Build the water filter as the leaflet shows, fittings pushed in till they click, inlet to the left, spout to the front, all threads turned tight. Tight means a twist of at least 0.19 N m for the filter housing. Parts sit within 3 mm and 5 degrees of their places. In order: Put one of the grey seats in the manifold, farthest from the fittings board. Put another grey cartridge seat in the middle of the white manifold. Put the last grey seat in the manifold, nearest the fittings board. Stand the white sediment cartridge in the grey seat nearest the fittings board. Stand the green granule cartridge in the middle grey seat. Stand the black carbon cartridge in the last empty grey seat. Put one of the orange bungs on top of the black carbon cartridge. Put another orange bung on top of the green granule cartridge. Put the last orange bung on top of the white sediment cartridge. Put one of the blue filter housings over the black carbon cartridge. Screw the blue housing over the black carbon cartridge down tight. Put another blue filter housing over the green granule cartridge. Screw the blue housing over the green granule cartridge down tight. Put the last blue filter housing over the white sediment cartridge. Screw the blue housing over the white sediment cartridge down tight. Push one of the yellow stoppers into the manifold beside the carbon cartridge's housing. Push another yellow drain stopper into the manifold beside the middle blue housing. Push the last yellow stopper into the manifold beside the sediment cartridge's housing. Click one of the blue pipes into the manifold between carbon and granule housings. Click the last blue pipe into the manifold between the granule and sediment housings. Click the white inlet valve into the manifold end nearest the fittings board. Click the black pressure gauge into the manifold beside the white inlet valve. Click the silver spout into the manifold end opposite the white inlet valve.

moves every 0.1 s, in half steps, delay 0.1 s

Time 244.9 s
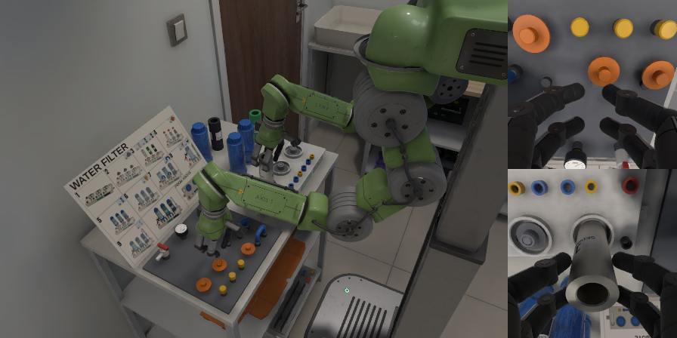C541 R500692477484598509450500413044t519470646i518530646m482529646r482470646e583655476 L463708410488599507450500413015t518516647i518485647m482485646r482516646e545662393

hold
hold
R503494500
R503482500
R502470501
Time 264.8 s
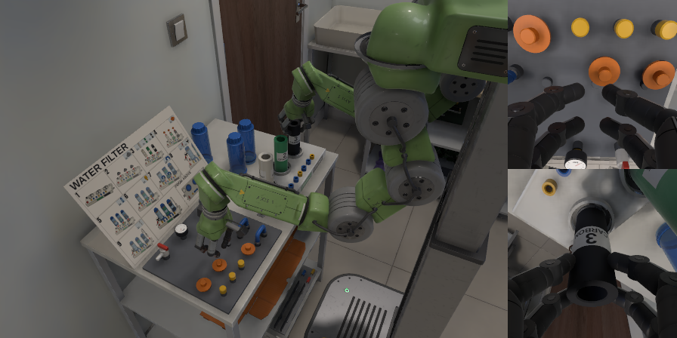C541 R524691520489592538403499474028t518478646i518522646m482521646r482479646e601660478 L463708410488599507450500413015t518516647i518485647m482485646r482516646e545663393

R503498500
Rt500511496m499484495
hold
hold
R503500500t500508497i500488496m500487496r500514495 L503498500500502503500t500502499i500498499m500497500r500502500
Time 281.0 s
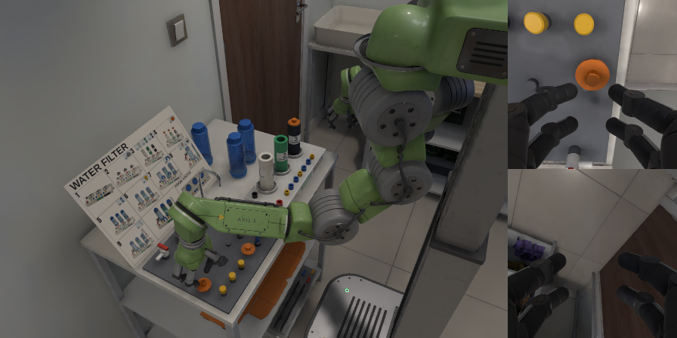C541 R576723567500594534400500499047t519468647i518532646m482532647r482468647e603665473 L451712392488599508450501414028t519522646i518478647m482478647r482522646e535662391

hold
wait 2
L502498501
L503498502
hold
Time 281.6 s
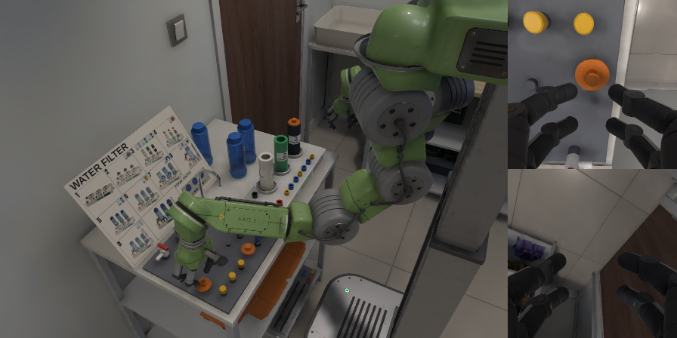C541 R576723567500594534400500499047t519468647i518532646m482532647r482468647e603665473 L451712392488599507450500413028t519522646i518478647m482478647r482522646e535662391

hold
hold
L501506498i500499500m500499500
L501516498498500499500
L501524498
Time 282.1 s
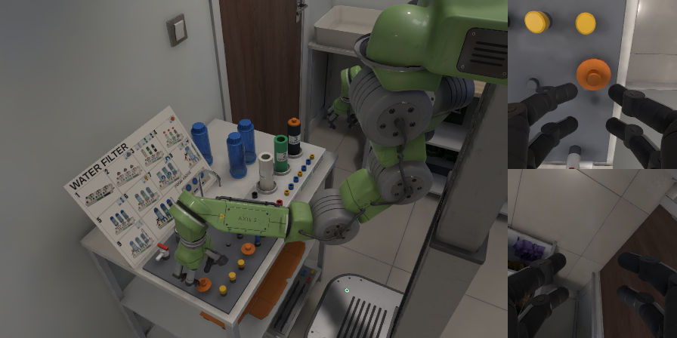C541 R576723567500594534400500499047t519468647i518532646m482532647r482468647e603665473 L451713392488599507450500414028t519522646i518478647m482478647r482522646e535662391

L501530498
L501524498
L503516500
hold
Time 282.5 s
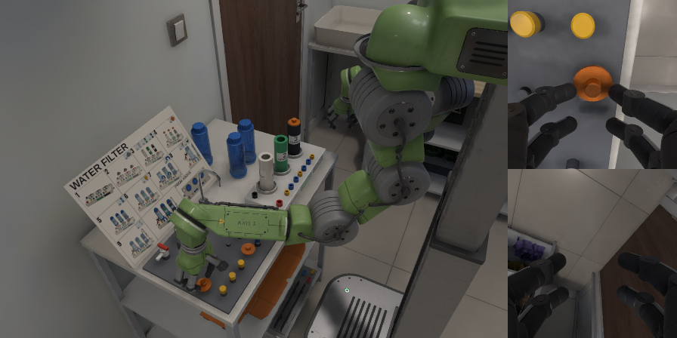C541 R576723567500594534400500499047t519468647i518532646m482532647r482468647e603665473 L451718392489599507450500413028t519522646i518477647m482477647r482522646e535663391

hold
L501498498
L501500498
Lt500498500i500503500m500503500r500498500
Lt500496500i500505500m500505500r500495500
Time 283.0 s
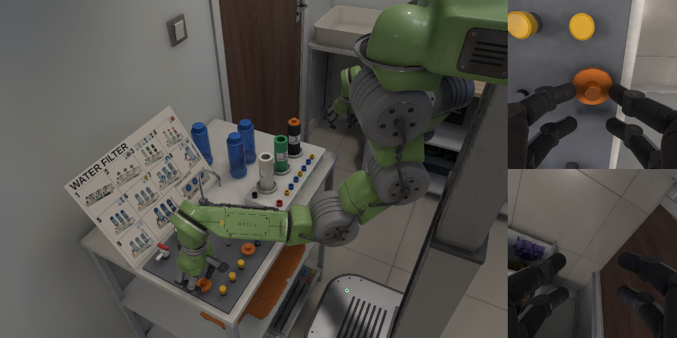C541 R576723567500594534400500499047t519468647i518532646m482532647r482468647e603665473 L451719392488599507450500413028t519522646i518477647m482477647r482522646e535663391

Lt500496500m500505500
Lt500496500i500505500m500505500r500495500
Lt500501500i500501500m500505500r500495500
Lm500505500r500495500
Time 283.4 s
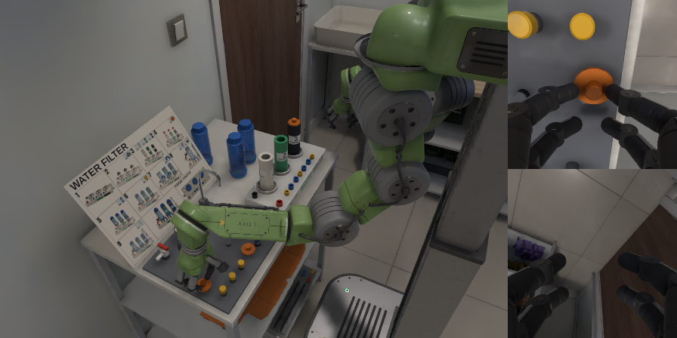C541 R576723567500594534400500499047t519468647i518532646m482532647r482468647e603665473 L451719392488599507450500413023t519519647i518480647m482483647r482516646e535663391

Lm500505500r500495500
Lm500505500r500495500
Lm500505500r500495500
Lm500505500r500495500
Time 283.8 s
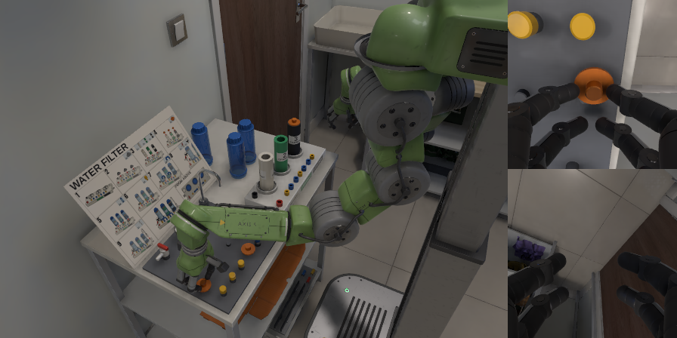C541 R576723567500594534400500499047t519468647i518532646m482532647r482468647e603665473 L451719392488599507450500413023t519520646i518480647m482489647r482510647e535663391

Lm500505500r500495500
Lt500498500i500504499m500503499r500498499
Lt500494498i500510497m500508496r500492496
Lt500490497i500516494m500514493r500487493
L501498498t500488495i500518493m500514492r500486492
L503486500t500489496r500486493
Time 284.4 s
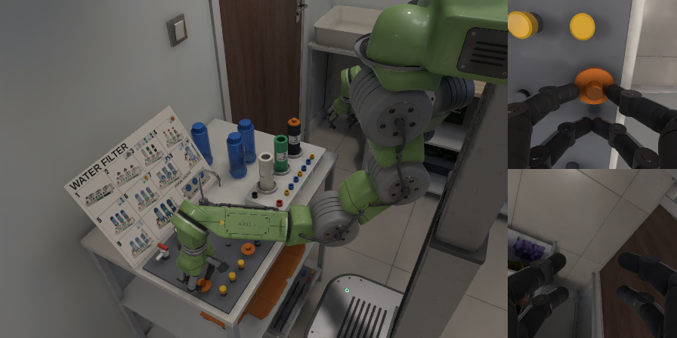C541 R576723567500594534400500499047t519468647i518532646m482532647r482468647e603665473 L451719392488599507450500413023t519519647i518480647m482494646r482506646e535663391

L503470505
L513452523
L525438543
L535432561e520488511
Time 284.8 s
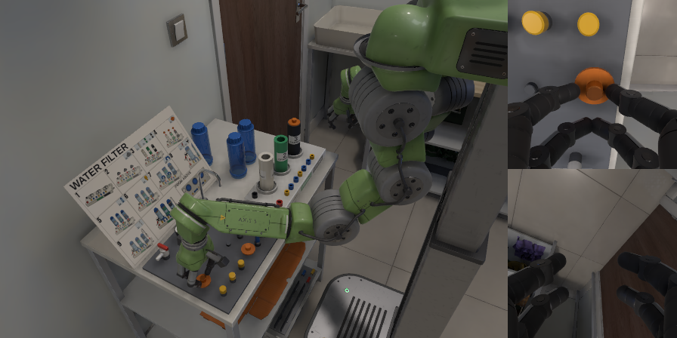C541 R576723567500594535400500499047t519468647i518532646m482532647r482468647e603665473 L452713394488599507450500413023t519519647i518481647m482495645r482505645e536662391

L541434574e520488511
Re500504500 L543440581
L544446583
L545450585
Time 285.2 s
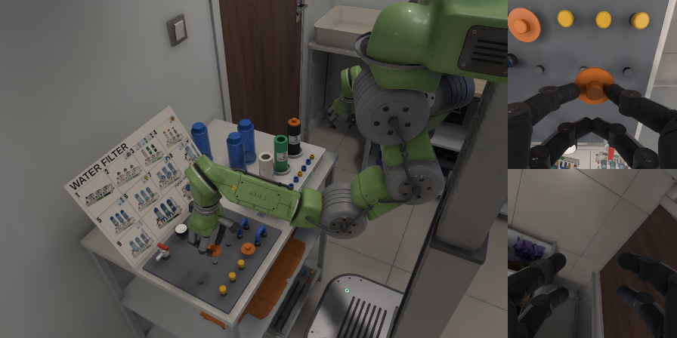C541 R576723567500594534400500499047t519468647i518532646m482532647r482468647e603665473 L460699409487599506450499413022t519519647i518481647m482495645r482505645e541659393

L545452585
L545456587
L547458589
L549460590
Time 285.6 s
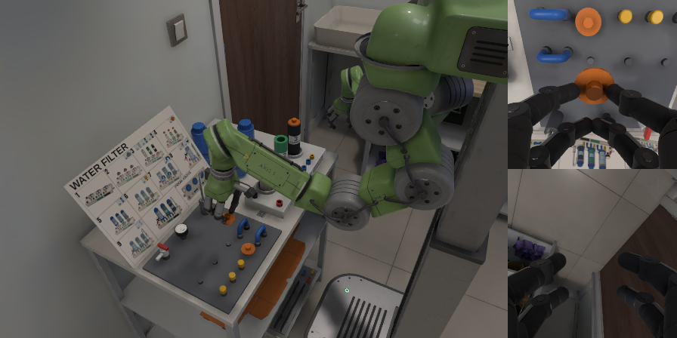C541 R576723567500594534400500499047t519468647i518532646m482532647r482468647e603666473 L470689427487599506450499413022t519519647i518481647m482494645r482505645e544654395

L547464591
L547466591
L549468593
L549472593
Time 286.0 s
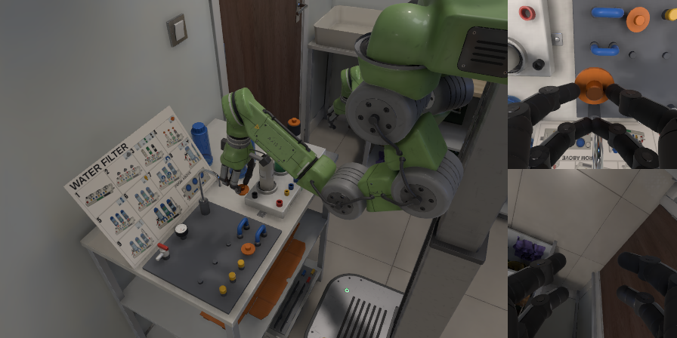C541 R576723567500594534400500499047t519468647i518532646m482532647r482468647e603666473 L480682446488599506450499413022t519519647i518481647m482494645r482505645e544649399

L549474593
L549476593e488480541
L549478596e487484548
L549482596
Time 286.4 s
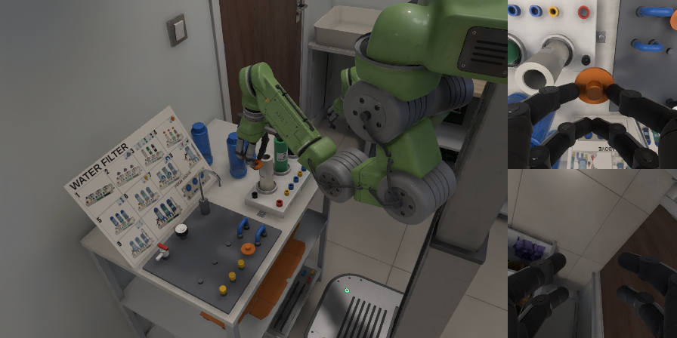C541 R576723567500594534400500499047t519468647i518532646m482532647r482468647e603666473 L490676466488599506450499413022t519519647i518481647m482495645r482505645e542643406

L550488594
L552494592
L550498588
L541506576
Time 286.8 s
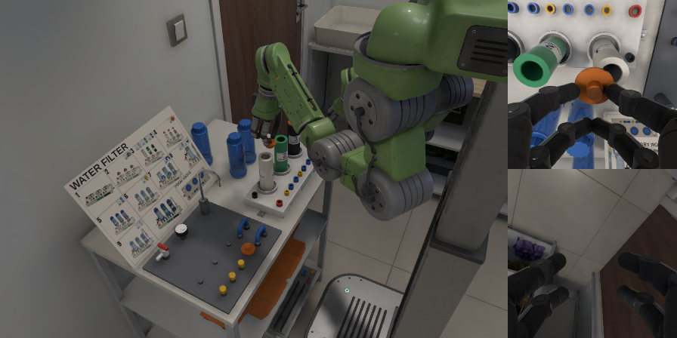C541 R576723567500594534400500499047t519468647i518532646m482532647r482468647e603666473 L502674489488599506450499413022t519519647i518481647m482494645r482505645e540638421

L534514560
L520518536
L510518516
hold
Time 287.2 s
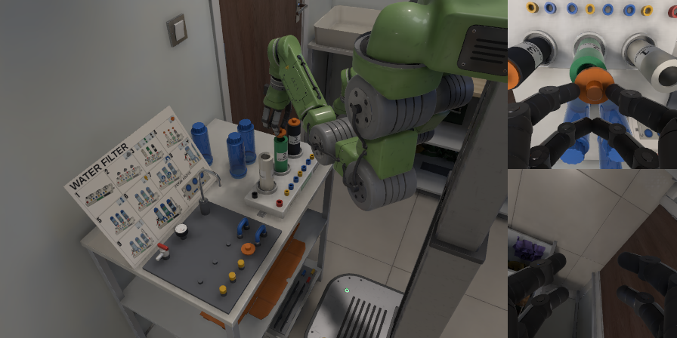C541 R576723567500594534400500499047t519468647i518532646m482532647r482468647e603666473 L508676500488599506450499413022t519519647i518481647m482494645r482505645e540638427

hold
hold
L501500498
hold
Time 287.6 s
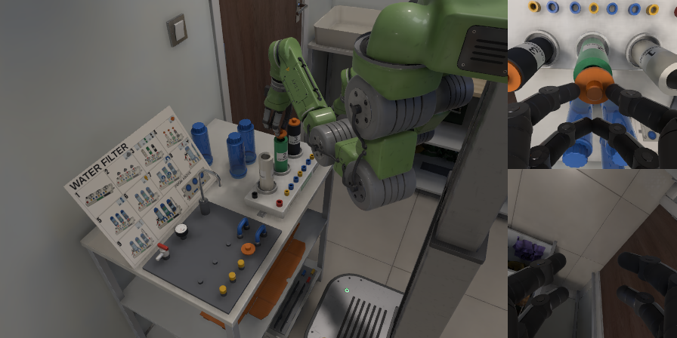C541 R576723567500594534400500499047t519468647i518532646m482532647r482468647e603666473 L508678500488599507450500413022t519519647i518481647m482494645r482505645e540639427

L500506500
L500512500501500498500
L501516498
L501518498
